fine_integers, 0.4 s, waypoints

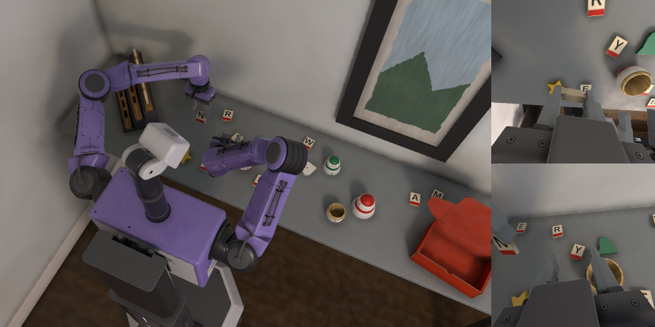R 483 -8 164, 80 15 -58, 17 -99 -3, 50. L 531 130 177, -14 -6 -99, -6 -100 7, 35. Base. Camera -309 -397 1595, 44 18 -88, 41 -91 2
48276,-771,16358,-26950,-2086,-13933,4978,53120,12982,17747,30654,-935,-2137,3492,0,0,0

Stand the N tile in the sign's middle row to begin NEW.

47320,-525,17507,-28118,-1593,-11819,4978,50119,23339,16161,29946,-5606,27,2513,-5,0,-1
